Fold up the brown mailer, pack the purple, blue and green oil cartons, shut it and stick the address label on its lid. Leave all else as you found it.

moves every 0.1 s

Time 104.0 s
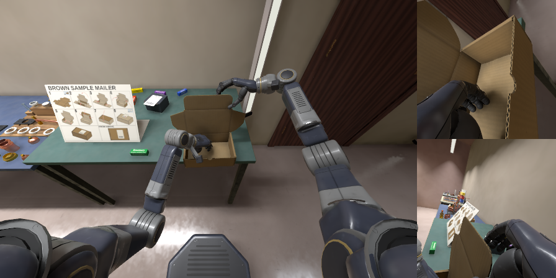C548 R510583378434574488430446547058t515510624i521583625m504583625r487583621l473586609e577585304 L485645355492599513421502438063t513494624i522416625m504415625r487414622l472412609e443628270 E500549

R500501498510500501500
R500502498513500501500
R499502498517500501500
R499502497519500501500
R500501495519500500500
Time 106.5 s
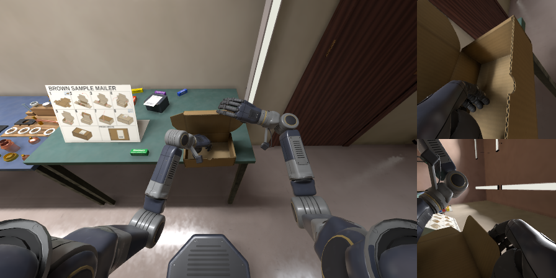C548 R511592366431533564434435462058t509511624i521586626m504583625r487583621l473586609e571619277 L484645355492599513422502438063t513494624i521416625m504415625r487414622l472412609e443628271 E500549

R499534493495500499500t506506500i500497500m500498500
R498534496490500498500t506513500i500494500m500497500r500496500l500496500
R498533499487500498500t504514499i500492500m500496500
R497526512489499498500t501494500i500496499m500501500r500501500l500501500
R497516532i500498500m501499500e505484527
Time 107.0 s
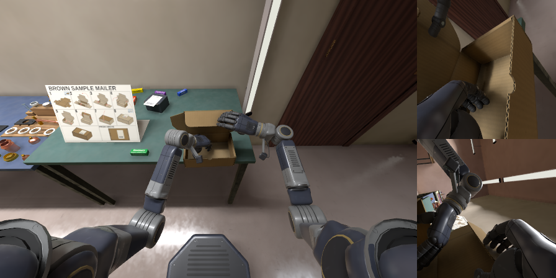C548 R511607365431543558434431472046t515521624i521581625m503584625r487581621l473583609e569622274 L484645355492599513422502438062t513494624i521416625m504415625r487414622l472412609e443628271 E500549

R497507535498500499500t500489501e504482530
R497503520i500501500m501497500r500501500
R498502506
Rm501497500
Rm501496500
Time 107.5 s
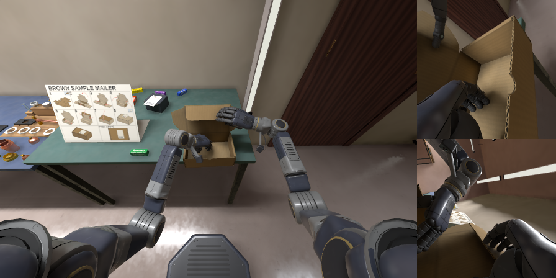C548 R510608374431544557433431473059t515510625i521583625m504585625r487584621l473586609e570617281 L484645355492599513422502438063t513494624i521416625m504415625r487414622l472412609e443628271 E500549

R502498494t500508500i500491500m500499500r500491500l500491500
R508493480t500512500i500488500r500488500l500487500
R519491476i501500500m499500500r500488500
R530494484t500502500i500499500m500497500r500499500l500499500
R536499496t501504499i500496500m500493500r500499500
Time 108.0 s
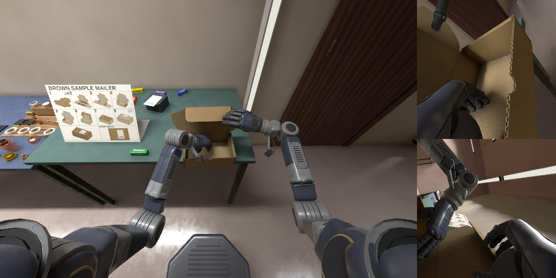C548 R518605366431544558433431473045t515521625i521579625m504584626r487575622l473574609e572620275 L484645355492599513421502438063t513494624i521416625m504415625r487414622l472412609e443628271 E500549

R539503505l500501500e515491503
R535506508495501500500t500504499m500494499r500499500l500498500
R525509505489503501500t500505499i500496499m500494499r500499500l500496500
R518510502485505501500t500506499i500495499m500496499r500499500
R517510502483506500500t500499501i500498500m500498500r500497500
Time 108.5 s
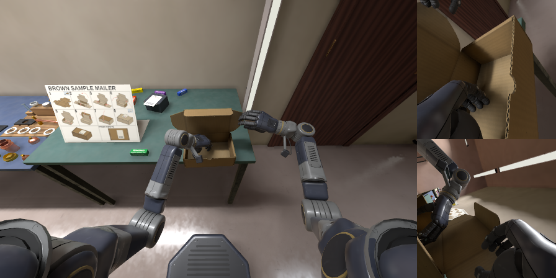C548 R535609367433551554433427486031t516527623i521570625m504575625r487573622l473573609e577618274 L484645355492599513421502438063t513494624i521417625m504415625r487414622l472412609e443628270 E500549

R517510502483505500500m500496500
R517511502483505501500m500496501
R516511502483505501500
R517511503483506501500m500498500
R516510506484506501500
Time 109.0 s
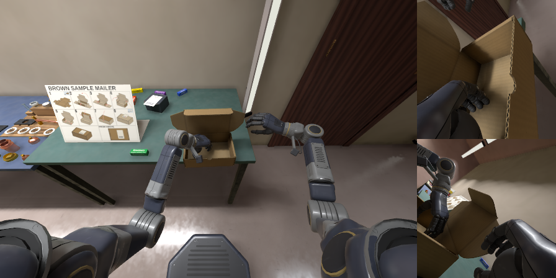C548 R545616368436565542435426516031t515524625i521570625m504571625r487571622l473572609e581616273 L484645355492599513421502438063t513494624i521417625m504415625r487414622l472412609e443628271 E500549

R515511511484505500500e511489507
R509509523488504500500e509482518
R500505537494502500500
R482503536
R463501519
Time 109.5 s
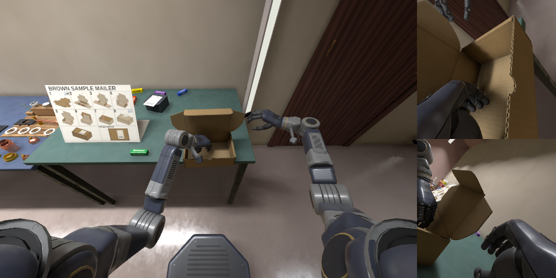C548 R548620380438571533437430533031t515524625i521570625m504570625r487571622l473572609e582607285 L484645355492599513421502438063t513494624i521417625m504415625r487414622l472412609e442628270 E500549

R462500493
R478498468501499500500
R488499458500501500500e500527460
R484499462499505499500
R478498472499509498500
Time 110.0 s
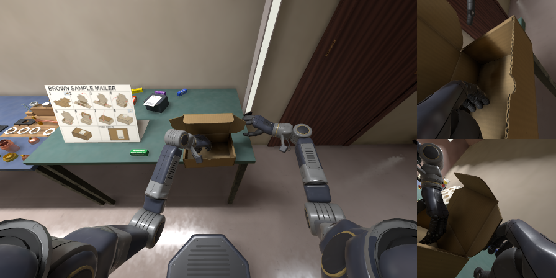C548 R534620368440572535438430535031t515524625i521569625m504570625r487571622l473572609e578619270 L484645355492599513421502438063t513494624i521417625m504415625r487414622l472412609e442628270 E500549

R476498481500514498500
R477497488501516498500
R477497494501517498500i501503501
R477497498501517497500i501504501
R477498502501517496500
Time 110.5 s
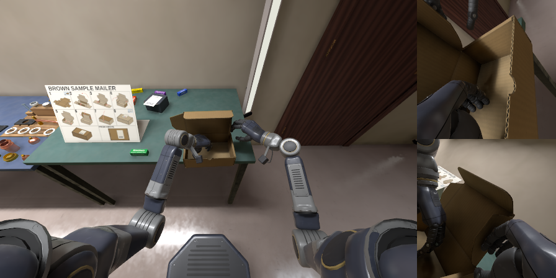C548 R524618363455573551448432552030t515524625i521568625m504570625r487571622l473572609e566629255 L484645355492599513422502438063t513494624i521417625m504415625r487414622l472412609e442628270 E500549

R478499505501517496500i501504501
R478500508501517496500i501505501
R479501512501517496500
R480502517501517495500
R483503520501517495500
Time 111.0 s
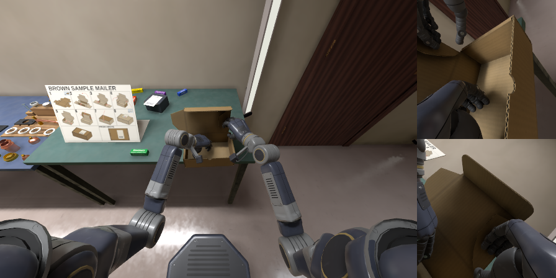C548 R515618369479575563463434566031t515524625i522571626m504569625r487571622l473572609e558631255 L484645355492599513422502438063t513494624i521416625m504415625r487414622l472412609e443628271 E500549

R486506521501515496500i500502500m500501501
R490506517501511497500
Ri500502500
R500504495
R505504478m500501500
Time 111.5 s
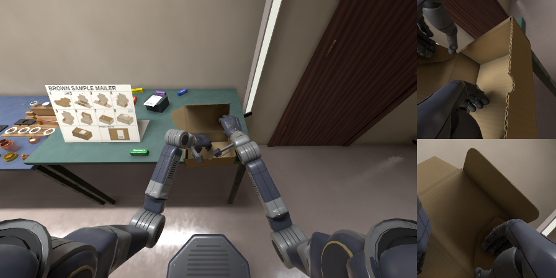C548 R512619373492574567471434570031t515524625i521570625m504569625r487571622l473572609e554631257 L484645355492599513422502438062t513493624i521416625m504415625r487414622l472412609e443628271 E500549

R509504466m500501500
R512503462m500501500
R515502463
R518502466i499500500
R516502474i500498500
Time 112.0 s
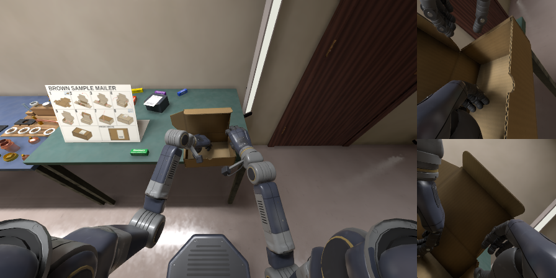C548 R519619353492574567472434570032t515524625i521572626m504571626r487571622l473572609e543633234 L484645355492599513422502438062t513493624i521416625m504415625r487414622l472412609e443628271 E500549

R508502488i500498500m500499500
Ri500498500
hold
hold
hold
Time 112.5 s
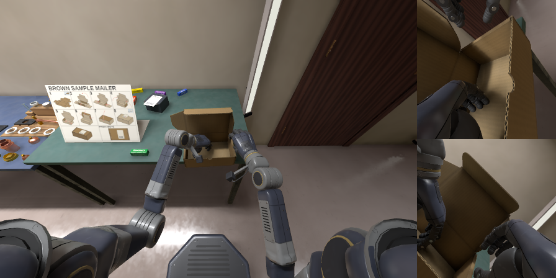C548 R521619350492575566471435570031t515524625i521570626m504570625r487571622l473572609e540632230 L484645355492599513422502438062t513493624i521416625m504415625r487414622l472412609e443628271 E500549

hold
R500502500
hold
hold
R499500501
hold
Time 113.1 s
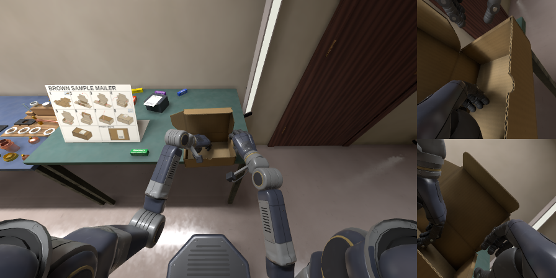C548 R521620350492575566471435570031t515524625i521570626m504570625r487571622l473572609e540632230 L484645355492599513422502438062t513493624i521416625m504415625r487414622l472412609e443628271 E500549

R498501500499499500500t500496500i500503500m500504500r500503500l500504500 L497509498
R494502497495494501500t500488500i500512500m500512500r500512500l500511500 L494490496500499499500t502499500i500499500m500499500r500499500l500499500
R489502494491489502500t500485500i500515500m500515500r500513500l500514500 L491467495t502501500i500498500m500498500l500498500
R487501492489486501500r500511500 L489448495501499497500m500497500r500498500
R486500492488485499500 L485446493501500496500i500498500
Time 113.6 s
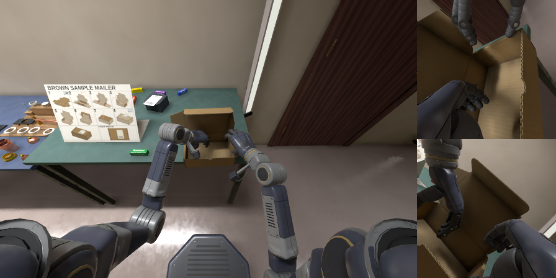C548 R517621347483581555462443572058t515510625i521584626m504584626r487583622l473586609e543633234 L481633353493599513423503437064t515493624i521414625m504414625r487413622l472410609e443627273 E500549

R487501496488486496500l500502500 L473462494502503491500
R488502500489487493500 L462479496504506486500
R488502503490488491500 L457490496504508483500
R488501504490489489500e526490545 L457492496504508483500
R489501505491489488500e524487546 L457494496505508483500
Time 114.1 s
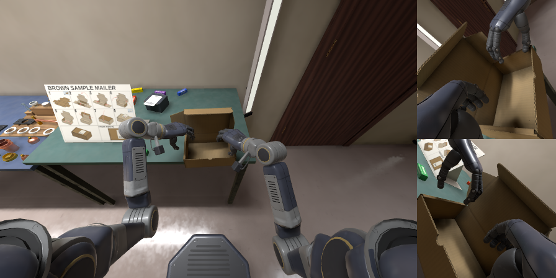C548 R511622347484593533438465570062t515508625i521585626m504585625r487585622l473588609e556631256 L463621351519596518420526446065t515493624i521413625m504412625r487412622l472410609e437627273 E500549

R491502505492490488500 L461494497505508484500
R494501503495494493500 L476497498503505490500
hold
hold
R501499498501500500500 L502499498
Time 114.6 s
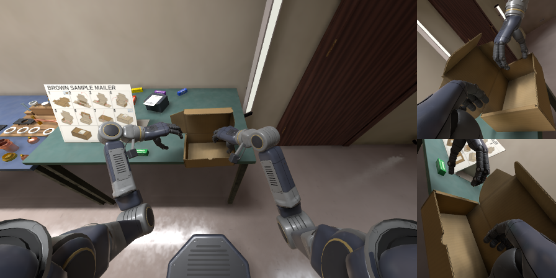C548 R508623348492597524429478566062t515508625i521585626m504585625r487585622l473588609e561627267 L453619351535591521421541454066t515493624i521413625m504412625r487412622l472410609e434627273 E500549

hold
hold
hold
hold
R501500498 L500499498
hold
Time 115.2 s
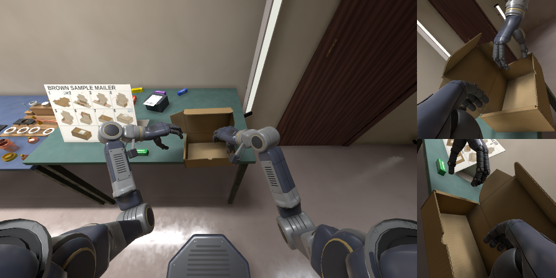C548 R508623348492597525429477566062t515508625i521585626m504585625r487585622l473588609e561627267 L453619351535591521421541453066t515493624i521413625m504412625r487412622l472410609e434627273 E500549

hold
R500499499
hold
R497500501498498497500 L494500504502501497500t500491500i500510500m500508500r500508500l500507500
R493503504495493492500 L482500512505503491500t500487500i500513500m500512500r500512500l500511500
R490510508493491488500 L472501518507504486500t500487500i500513500m500512500r500512500l500510500
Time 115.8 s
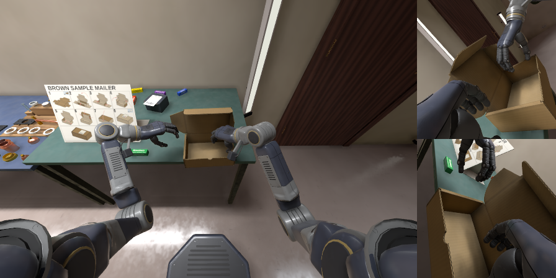C548 R507624349498598520423486562062t515508625i521585626m504585625r487585622l473588609e562625272 L448619354544587524424550458047t515484624i521423625m504421625r487421622l472420609e433626275 E500549

R489518511493491488500 L469502520508505485500t500490500i500506500m500511500r500511500l500510500
R491529513495493492500 L471502523508505486500t500493499i500504500m500502500r500506500l500506500
R494541515 L473502527507504487500t500501500m500502500l500501500
R496545512500499499500 L482502534506503490500t500499500i500501500m500502500r500501500l500501500
R499540505 L494502542503501495500t501485497i500508499m500507499
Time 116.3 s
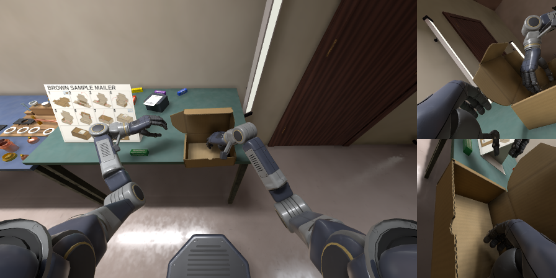C548 R504643356508599513417499556062t515508625i521585626m504585625r487585622l473588609e561622277 L437619371565571529436571471034t515478624i521429625m504429625r487429622l472426610e425617287 E500549

R501527500 L513502537t500499500i500502500m500502500
R502514498 L534501521t500492498i500505499m500503499
L539502496t499507502i500497501m500498501
L527501469500498501500m500499500
L518499458500494500500
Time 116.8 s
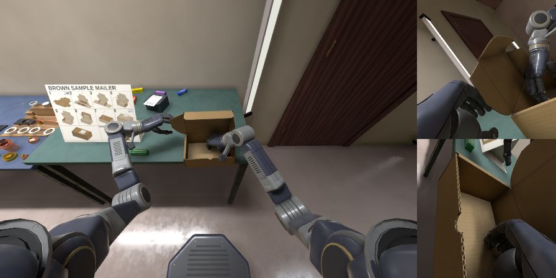C548 R503645357508599514418498557063t514507624i520585625m504585625r487585622l473588609e560623277 L449620370563571531436570469029t515475624i521431625m504430625r487429622l472427610e430618287 E500549

Rt501502500 L520499463499489500500
Ri501501500 L524498474499485501500
Rt502503501 L525497483500483502500i501497500
L524497491500482502500
L524497497500482502500i501496501
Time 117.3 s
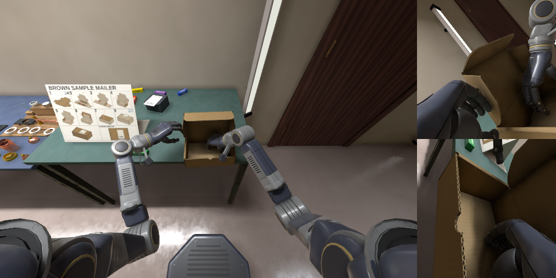C548 R503645357508599514418499557063t514507624i521585625m504585625r487585622l473588609e560623277 L460619361549573548447568450030t515476625i520432625m504430625r487429622l472427610e440631262 E500549

R502514499499500501500t502503501i502501501 L523497501501482503500i501496501
L522497504501482504500i501496501
L522498507501482504500i501496501
R502514498t502504500 L521499511501481504500i501496501
Ri501501500 L519500515501481504500
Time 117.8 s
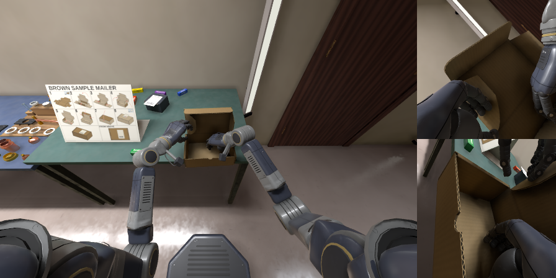C548 R503645357508599514418498557063t515508624i521586626m504585625r487585622l473588609e560623278 L469618364525575562463566435031t515476625i521429626m504431625r487429622l472427610e442633250 E500549

Rt501504500i500499500m500499500 L517501519501481504500
Rt501508500i500496500m500498500 L515503522501482504500m501498501
Rt501509500i500495500 L512505523501484504500
Rt501507500i500496500 L508505518501489503500i500499500
Rt501505500i500497500m500501500 L504504510500495502500
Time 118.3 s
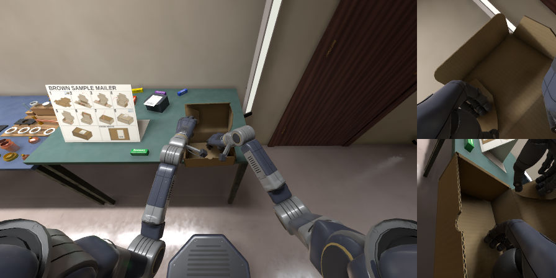C548 R503645357508599514418498557062t514508624i520586625m504583626r487585622l473588609e560623278 L474618373505574567477566429030t515476625i521431625m504431625r487429622l472427610e445633254 E500549

Rt501504500 L501504496m500498501
Rt501503501i501498500 L498504479
L495504466
Rt501503501 L492502462i500500499
Rt501502500 L489501462m499500500
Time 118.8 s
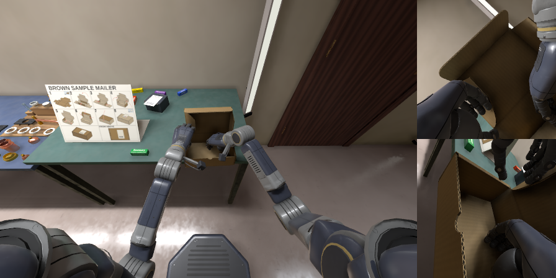C548 R503645357508599514418499557063t514508624i520586625m504584625r487585622l473588609e560623278 L471619358503574567477566428032t515476625i521429625m504429626r487429622l472427610e440634242 E500549

Ri501499500 L485501464m499501499
Rm500501500 L487501473i500501500m500501499
L493501488
hold
hold
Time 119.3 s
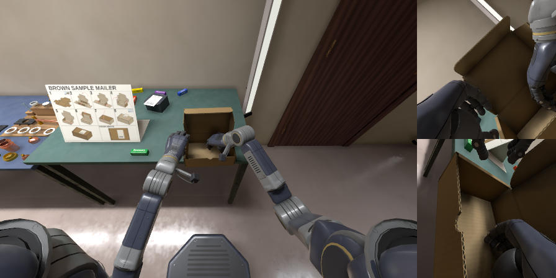C548 R503645357508599514418498557063t514507624i520586625m504585625r487585622l473588609e560623277 L467619348503574567477566428031t515476625i521430625m504430625r487429622l472427610e433632230 E500549

Rt501502501
hold
hold
L500502502
hold
hold
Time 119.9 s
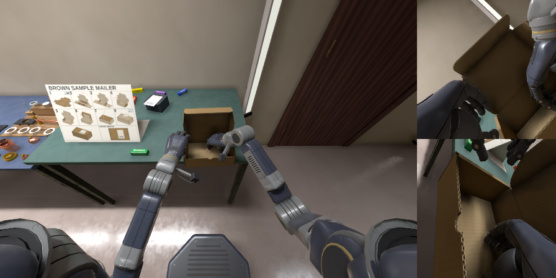C548 R503645357508599514418499557063t514507624i520586625m504585625r487585622l473588609e560623278 L467620349503574567477565428031t515476625i521430625m504430625r487429622l472427610e434632231 E500549

hold
R504491496 L479500505493497502500t500508499i500492500m500492500r500492500l500492500
R506470494 L458500508487495505500t500514499i500487500m500486500r500488500l501489500
R506455493502494500500t501499500i500500501 L451498509484496506500t500512500m500488500r500488500
R505457488502488497500t500499500e511485518 L451497506484496505500l500494499
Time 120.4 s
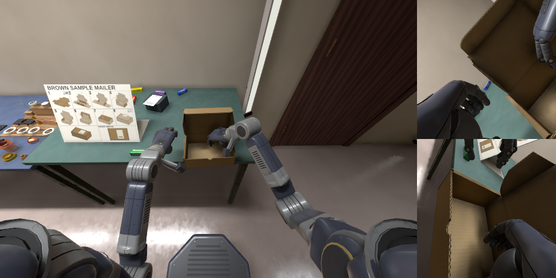C548 R505632354508599514414499552062t515509625i521586626m504585625r487586622l473588609e561621279 L449620351494586551478549416056t515489624i521418625m504417625r487417622l473417610e439633238 E500549

R505469487502485496500e511485515 L450497506485496505500
R506481488502484495500 L450499507484496506500e519494552
R505488489502482495500 L450500508484496506500l500499500
R505491489501482495500 L451500508484495506500
R506492488501483495500 L450500508484495506500
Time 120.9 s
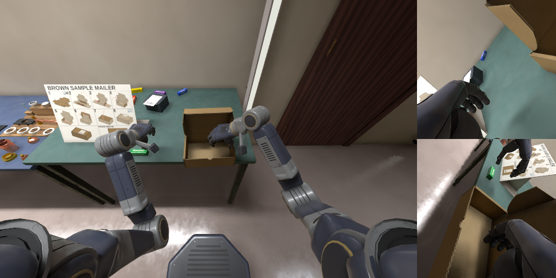C548 R508623348512597521403507523062t515508625i521586626m504585625r487586622l473588609e566615285 L422620354482595524482520404058t515490625i521417625m504416625r487416622l472414609e447630265 E500549

R506493485502483495500i500500499 L450500508484495506500
R509493478504484496500 L450499508484495506500
R512493470506487498500 L454499507485496506500
R514495464507497503500 L472499503491498504500
R514497461507507507500 L491499500
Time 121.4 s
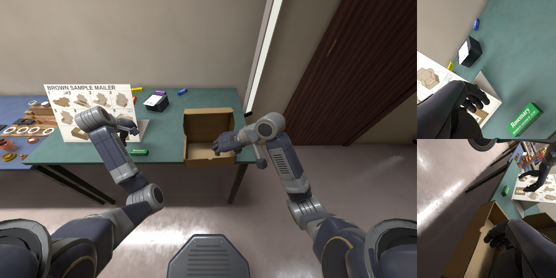C548 R514620334508594533400507506062t515508625i521586625m504585625r487586622l473588609e570619277 L401620357473596499487495401058t515490625i521417625m504416625r487416622l473414609e441619286 E500549

R513498463507513509500 L500499499
R512498467506515510500
R511499469505515510500
R509499471505514508500
R505499482503508505500 L500500499
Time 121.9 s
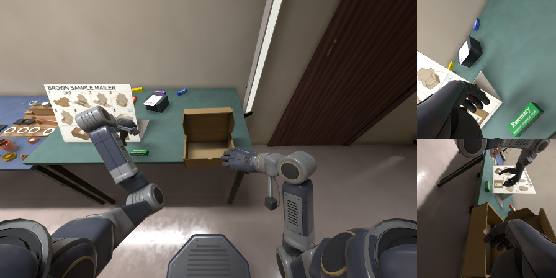C548 R519619319502591542405489529062t515508625i521586625m504585625r487586622l473588609e555633246 L400620358473596500487496401058t515490625i521417625m504416625r487416622l473414609e441619286 E500549

R502500493
R501501499500500500500
hold
hold
R500499499
